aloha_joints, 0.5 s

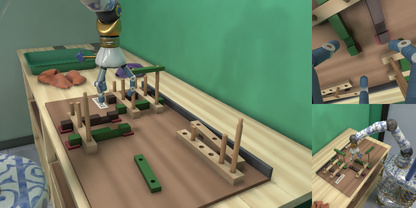R joints -25 29 11 92 -6 60 1, 474 266 141, 0 0 -100, 80 60 0, 95, tips 0 -55 147, 48 28 146, -48 28 146. Torso joints 488. Base. Camera 195 -541 472, 44 81 -40, 88 -47 2
[-0.430, 0.510, 0.192, 1.600, -0.105, 1.039, 0.010, 0.67, 0.000, -0.055, 0.147, 0.048, 0.028, 0.146, -0.048, 0.028, 0.146, 0.488, 0.000, 0.000, 0.000]

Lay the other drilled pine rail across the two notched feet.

[-0.293, 0.652, 0.089, 1.407, -0.062, 1.084, 0.067, 0.67, 0.000, -0.055, 0.147, 0.048, 0.027, 0.147, -0.048, 0.028, 0.146, 0.488, 0.000, 0.000, 0.000]
